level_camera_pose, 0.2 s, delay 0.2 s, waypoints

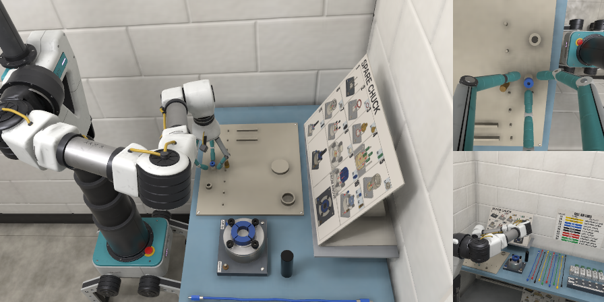R -142 1043 834, 0 100 0, -85 0 53, 32, tips 0 -22 200, 20 11 200, -19 11 199. Base. Camera 1073, -7 76 64, 100 9 0
R464761459500600500415500553032t500500500i500500500m500500500 B500500500

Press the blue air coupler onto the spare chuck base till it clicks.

R465761459500600500415500552000t500512500i490494500m508495500
